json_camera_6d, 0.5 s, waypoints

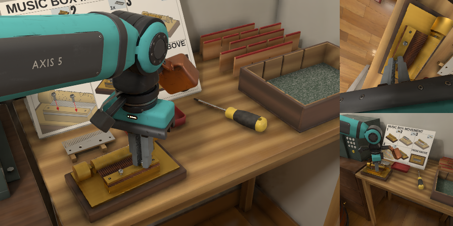R -50 82 688, 1 83 56, -93 -19 31, 8. Camera 524, -2 -83 -56
{"arm": {"position": [-0.050, 0.082, 0.688], "rotation": [-0.359, 0.523, -0.773, -0.933, -0.188, 0.306], "gripper": 0.008}}

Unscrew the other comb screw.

{"arm": {"position": [-0.049, 0.082, 0.689], "rotation": [0.780, 0.347, -0.521, -0.626, 0.444, -0.641], "gripper": 0.000}}
